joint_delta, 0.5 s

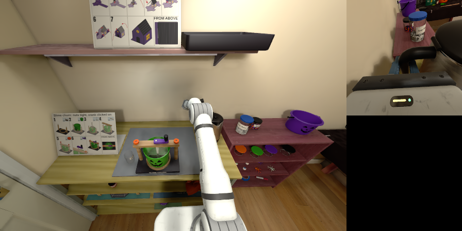R joints 0 62 60 -68 77 -55, 769 -197 148, 1 -90 -43, -100 2 -8, 23. Torso joints 544. Base. Camera 12 146 728, 79 -3 -61, -4 -100 0

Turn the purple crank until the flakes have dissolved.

R500506493498500491523 B500500500
